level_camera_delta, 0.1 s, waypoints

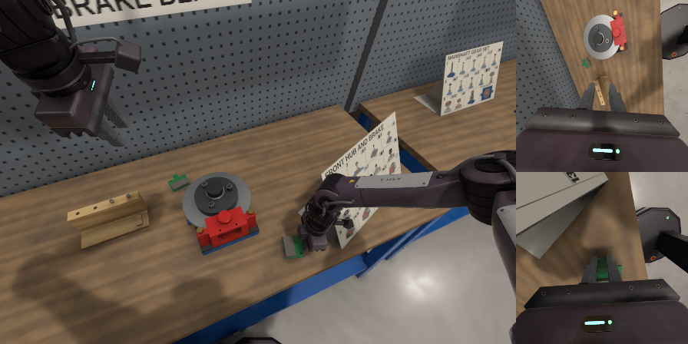R 159 753 317, -6 100 -1, 11 0 -99, 18. L -233 268 308, 0 96 29, 2 29 -96, 26. Base. Head 0 50. Camera 788, 0 77 63, 100 0 0

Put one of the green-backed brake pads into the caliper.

R488496495500509500482 L500501500499500500500 B500500500 E503500
